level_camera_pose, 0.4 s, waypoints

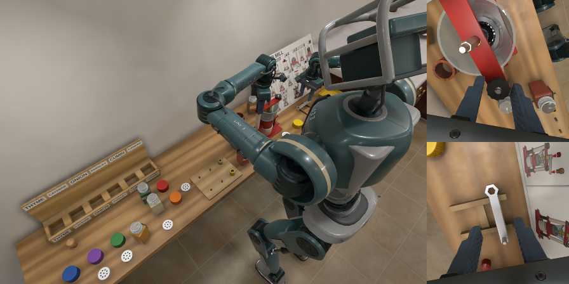R 451 826 1011, 0 100 0, -61 1 79, 43. L 171 700 792, 0 100 0, 2 0 -100, 35. Base. Camera 905, -3 76 65, 100 4 0
R613706503500600500439501579043 L543675448500600500502500400035 B500500500

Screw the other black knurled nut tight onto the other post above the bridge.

L543675448500600500581500441035
